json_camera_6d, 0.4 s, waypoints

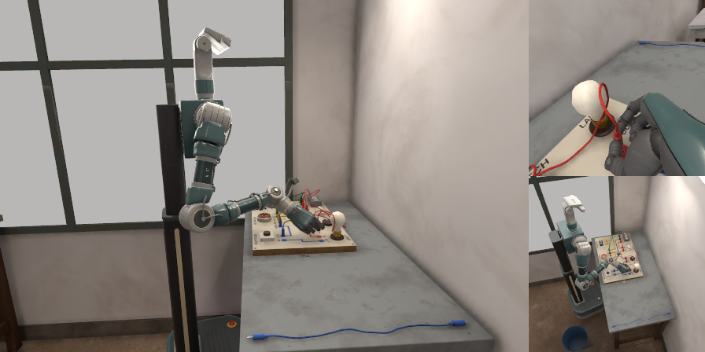R 219 202 1187, 70 57 43, 39 20 -90, 2, tips 18 34 106, 19 57 108, 6 46 63, -10 44 56, -22 42 51. Base. Camera 1323, -2 -98 -22
{"arm": {"position": [0.219, 0.202, 1.187], "rotation": [0.600, -0.796, 0.082, 0.389, 0.201, -0.899], "gripper": 0.002, "thumb": [0.018, 0.034, 0.106], "index": [0.019, 0.057, 0.108], "middle": [0.006, 0.046, 0.063], "ring": [-0.010, 0.044, 0.056], "little": [-0.022, 0.042, 0.051]}, "base": [0.000, 0.000, 0.000]}

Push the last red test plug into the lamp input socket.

{"arm": {"position": [0.220, 0.214, 1.187], "rotation": [0.652, -0.749, 0.119, 0.389, 0.196, -0.900], "gripper": 0.000, "thumb": [0.018, 0.041, 0.103], "index": [0.019, 0.052, 0.105], "middle": [0.006, 0.046, 0.063], "ring": [-0.011, 0.043, 0.055], "little": [-0.022, 0.042, 0.051]}, "base": [0.000, 0.000, 0.000]}
